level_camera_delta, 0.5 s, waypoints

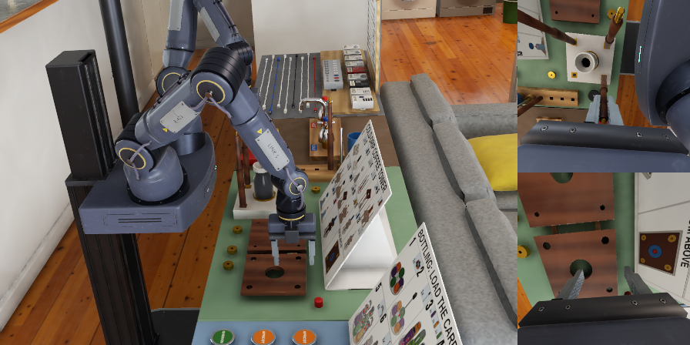R 25 872 1201, 0 100 0, 100 0 -8, 75. L -96 703 1637, -1 100 0, -100 -1 10, 12. Base. Camera 933, -3 46 89, 100 7 0

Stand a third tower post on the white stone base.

R500500500500500500500 L501513500500500499515 B500500500
